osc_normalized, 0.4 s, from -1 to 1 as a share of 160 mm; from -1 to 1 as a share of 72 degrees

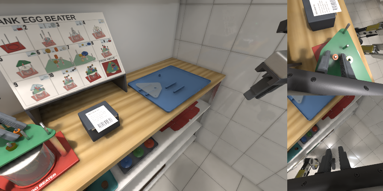R 377 -298 228, 33 6 -94, 18 -98 0, 18. L 336 335 145, 11 -55 -83, -98 -20 1, 26. Base. Camera 127 -2 417, 80 -2 -60, -2 -100 0

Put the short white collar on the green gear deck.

[0.000, 0.000, 0.000, 0.000, 0.000, 0.000, 0.67, 0.004, 0.019, 0.187, 0.000, 0.000, 0.000, 0.62, 0.000, 0.000, 0.000]
